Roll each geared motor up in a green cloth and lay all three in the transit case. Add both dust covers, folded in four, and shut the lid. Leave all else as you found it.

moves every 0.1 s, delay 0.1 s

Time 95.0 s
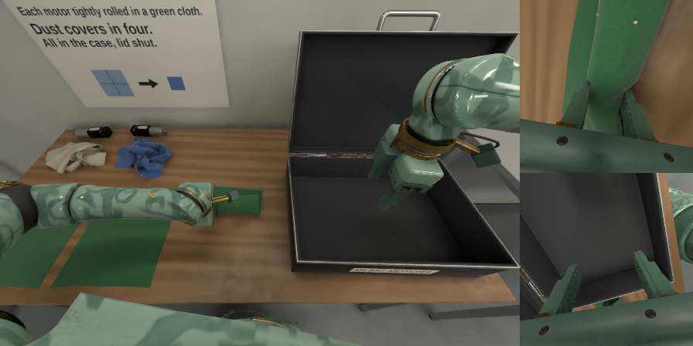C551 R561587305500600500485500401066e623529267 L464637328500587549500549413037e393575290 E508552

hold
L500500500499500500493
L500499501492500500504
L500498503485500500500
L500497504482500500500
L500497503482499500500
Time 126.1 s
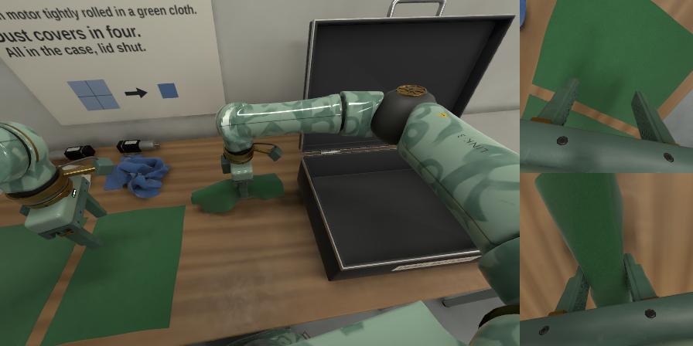C549 R489613333500600500516500401041e559546321 L415598297501600500539499408066e369545241 E486549

hold
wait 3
R507481496
R513465494
R516458493
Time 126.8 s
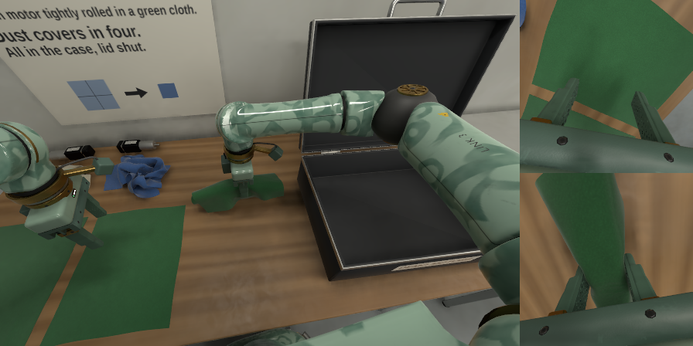C549 R490611332500600500516500401041e561544321 L415598297501600499539499408066e369545240 E486549

R518461492
R525466491
R533471490
R537474490
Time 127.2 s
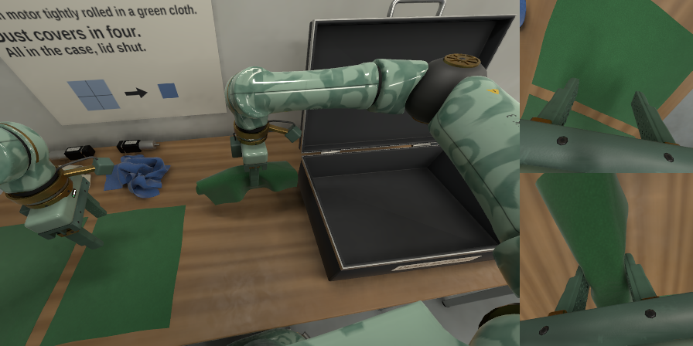C549 R498595329499600500516500401041e570534320 L415598297501600500539499408066e369545241 E486549

R538477491
R540485494
R543493498
R544498500
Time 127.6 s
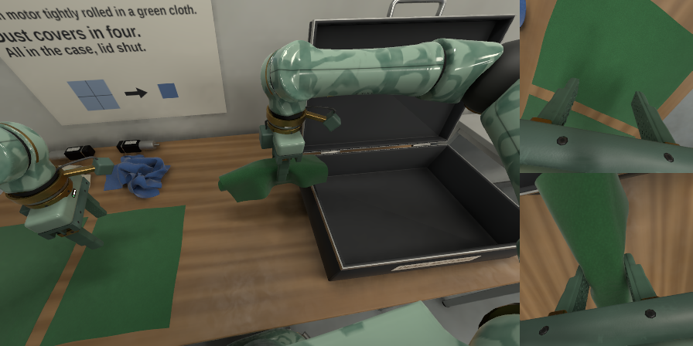C549 R514587326499600500516501401041e586529316 L415598297501600500539499408066e369545241 E486549

R544498501500501499500
R544498501
R544498500
R544498500
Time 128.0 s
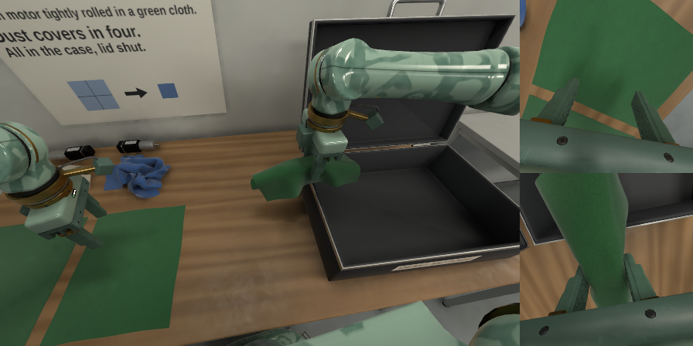C549 R532587326500600500515500401041e603530307 L415598297501600500539499408066e369545241 E486549

R544498501
R544498501500501500500
R543498500
R543498500500501499500
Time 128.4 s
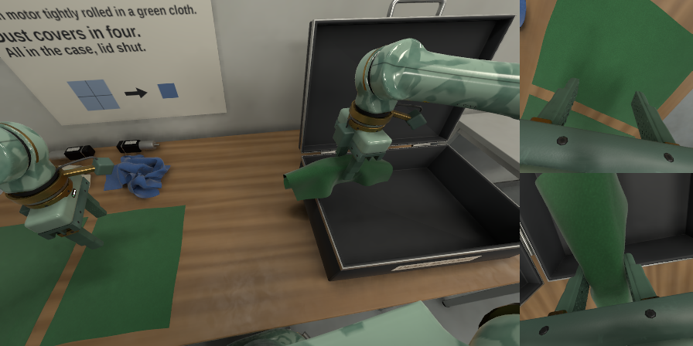C549 R551587327499600500515500401041e617533295 L415598297501600500539499408066e369545241 E486549

R543498501
R543498501
R543498500
R543497500500501500500
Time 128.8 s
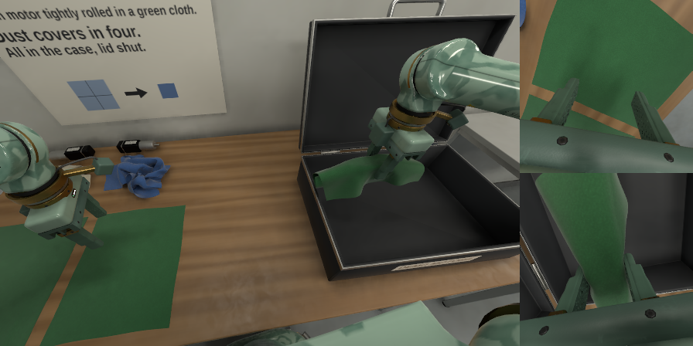C549 R570587327500600500514500401041e627536282 L415598297501600500539499408066e369545241 E486549

R543497501
R543498501
R543498501
R544497500501501499500
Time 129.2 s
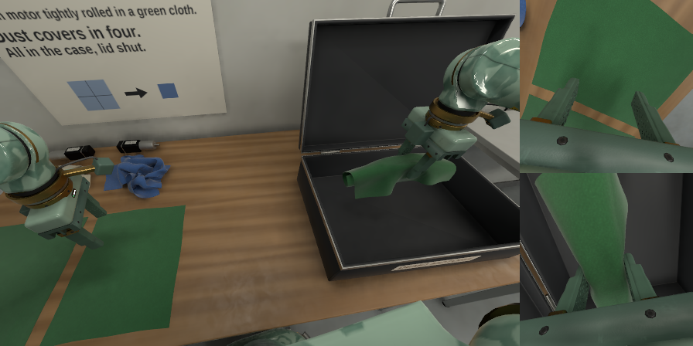C549 R588587328499600500513500401041e632538270 L415598297501600500539499408066e369545241 E486549

R543499500
R541505500
R539511500
R538515499
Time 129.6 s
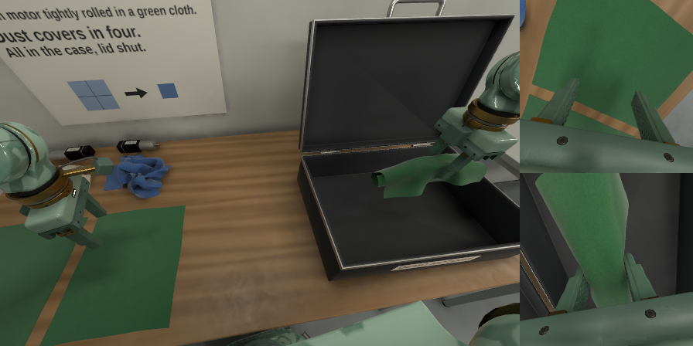C549 R606588328500600500513500401041e635539261 L415598297501600500539499408066e369545241 E486549

R536517499e503505490
R523522498e502505494
R509528498e500504497 Le500501499
R501531497e500502500
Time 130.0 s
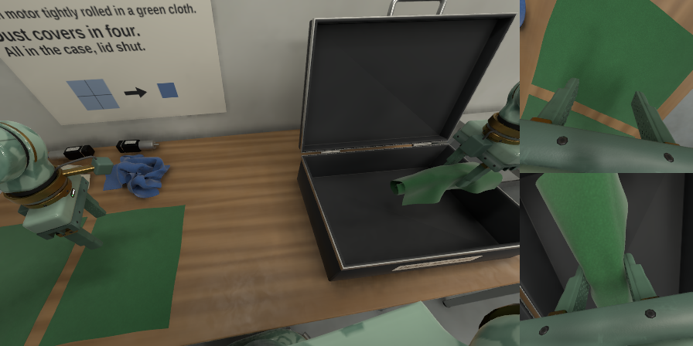C549 R621596327500600500513500401041e636540256 L415597296501600500539499408066e368545241 E486549

R501530497e499501501
R501519497e499501501
Re500501501
hold
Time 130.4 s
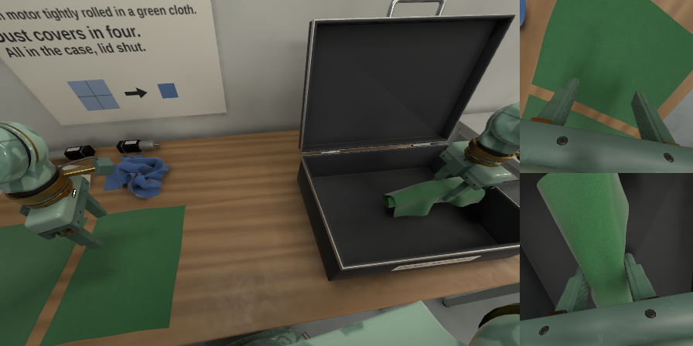C549 R621609327500600500513500401041e636541257 L415598297501600500539499408066e369546241 E486549

hold
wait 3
R499497500
hold
hold
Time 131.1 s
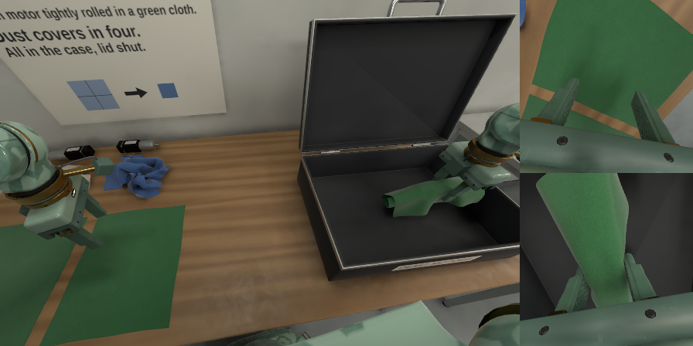C549 R621609327500600500513500401041e636541257 L415598297501600500539499408066e369545241 E486549

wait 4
E490501
E465504
E434508
E412510
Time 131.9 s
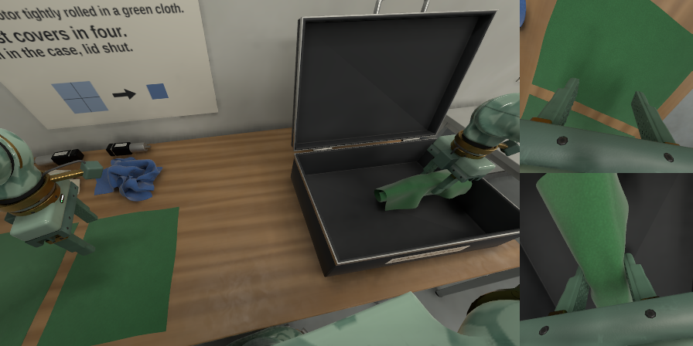C549 R614609336500600500520500402041e634541267 L410598290501600500546499411066e368545231 E481549

E411510
E433507
hold
hold
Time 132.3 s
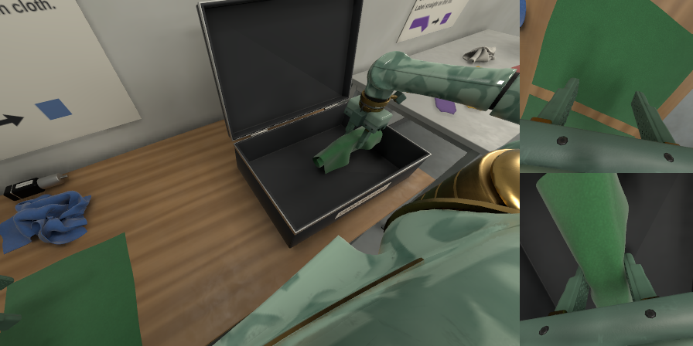C551 R571608368500600500552500414041e613540310 L395597257501600500573499432066e376545187 E462551

hold
hold
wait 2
R500498499
R501503498
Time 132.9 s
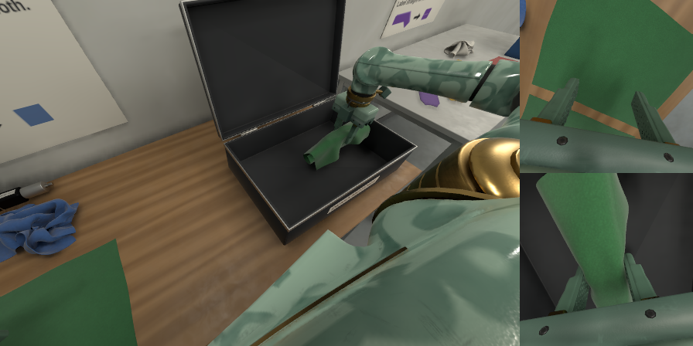C552 R567608371500600500555500416041e611540314 L394597253501600500575499434066e377544183 E460552

R502508497
R502511496
R503510495
R505510492
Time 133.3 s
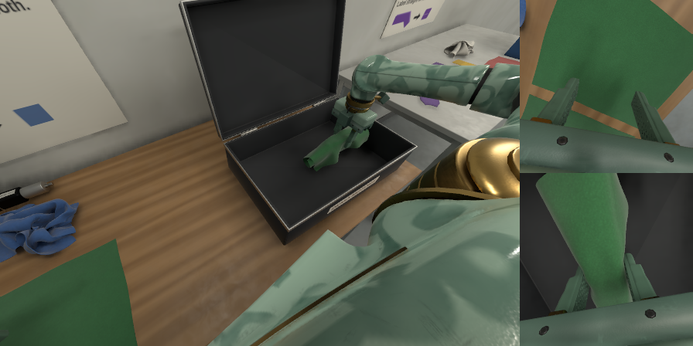C552 R567613370500600500555500416041e611540314 L394597253501600500575499434066e377544183 E460552

R507509490500501500500
R508509488
R508508488
R508507487
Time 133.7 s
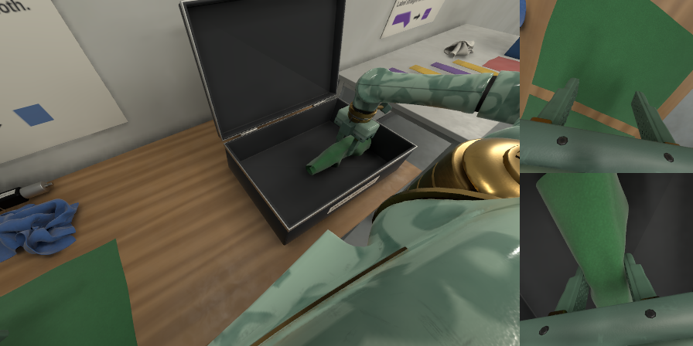C552 R570618365500600500554500416041e613540311 L394597253501600500575499434066e377544183 E460552

R509505486
R509504486
R509504486e507503488
R510504485e508504485
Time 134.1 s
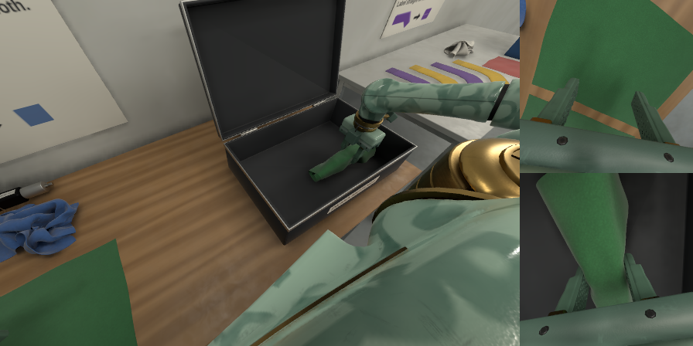C552 R574621360500600500554500416041e615540307 L394597253501600500575499434066e377544183 E460552

R510503485
R507501489
hold
hold
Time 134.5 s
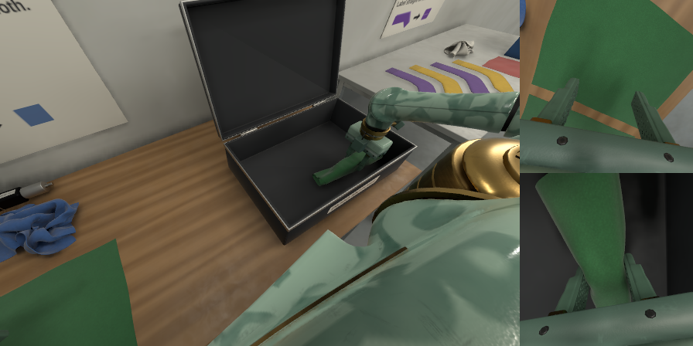C552 R577623355500600500554500416041e618541301 L394597253501600500575499434066e377545183 E460552

hold
hold
hold
R501500499
R501502498
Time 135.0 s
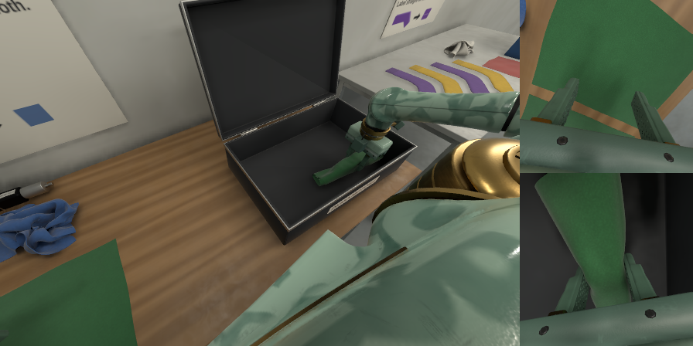C552 R577623355500600500554500416041e618541301 L394597253501600500575499434066e377544183 E460552

R501502498
R502503498
R500497500
R500496500
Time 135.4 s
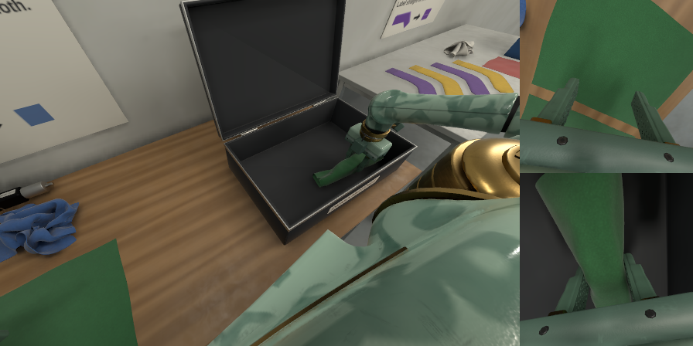C552 R578624355500600500554501416041e618541301 L394597253501600500575499434066e377544183 E460552

hold
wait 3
R500498499
R501499499
R501501499
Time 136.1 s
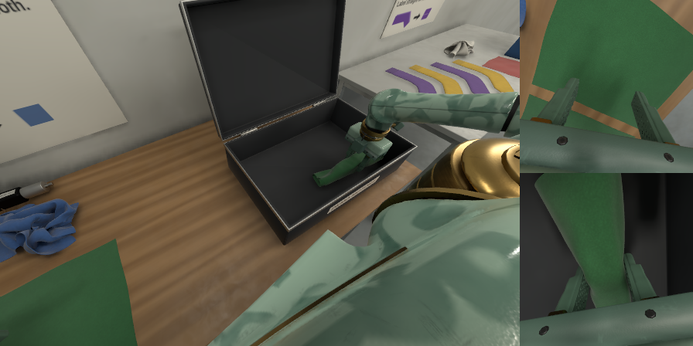C552 R577624355500600500554500416041e618541301 L394597253501600500575499434066e377544183 E460552

R501501499
R500498500
hold
R500498499
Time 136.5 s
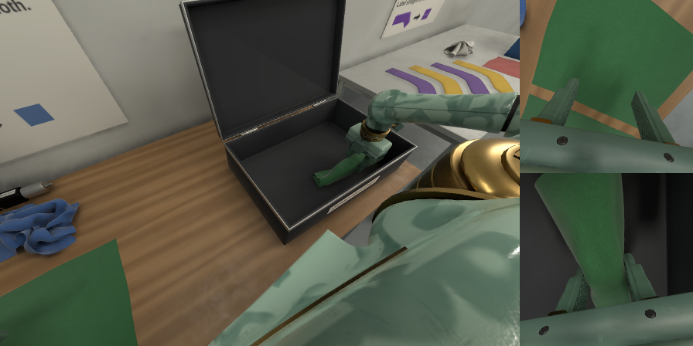C552 R578624355500600500554500416041e618541301 L394597253501600500575499434066e377545183 E460552

hold
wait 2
R500498500
R500500500500500500510
hold
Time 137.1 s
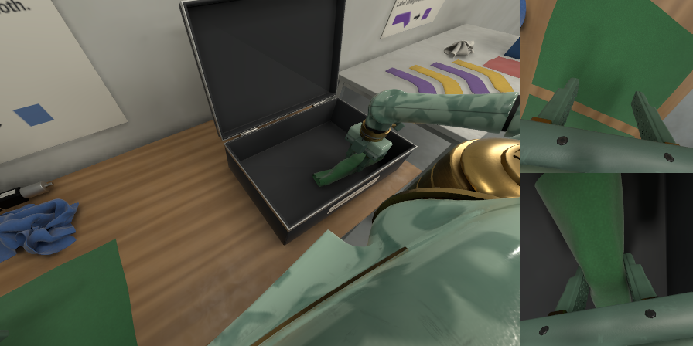C552 R578624355500600500554500416041e618541301 L394597253501600500575499434066e377544183 E460552

R500500499500500499509
hold
R501500499500499500508
R501496499
